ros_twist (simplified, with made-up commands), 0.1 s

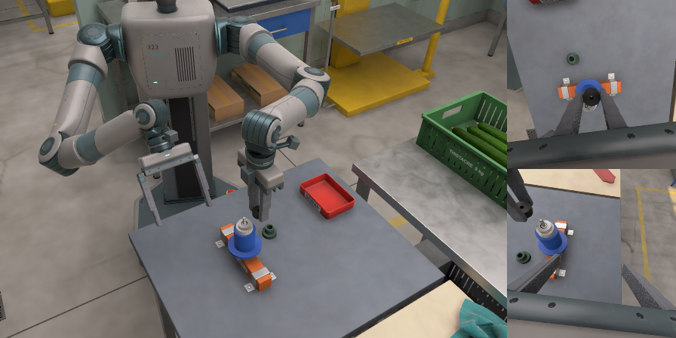R 715 1 179, 56 22 -80, 35 -94 -1, 128. L 755 190 193, 0 0 -100, 91 41 0, 35. Base. Camera 1549 45 1049, -74 12 -66, 16 99 1

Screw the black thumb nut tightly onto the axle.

right_twist: {linear: {x: 0.003, y: -0.074, z: 0.012}, angular: {x: 0.00, y: 0.06, z: -0.08}}
right_gripper: {position: 0.128}
left_twist: {linear: {x: 0.014, y: -0.086, z: -0.001}, angular: {x: 0.00, y: 0.00, z: 0.00}}
left_gripper: {position: 0.023}
cmd_vel: {linear: {x: 0.000, y: 0.000}, angular: {z: 0.00}}
